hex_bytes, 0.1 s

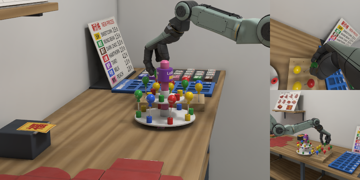R 78 341 1672, 0 100 0, -75 0 66, 19, tips 20 38 148, 31 74 149, 7 77 149, -13 50 68. Base. Camera 1324, 0 24 97, 100 2 0

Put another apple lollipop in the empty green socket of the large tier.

800800800800800800F667FF8147FF800800800800800800800800800800800800
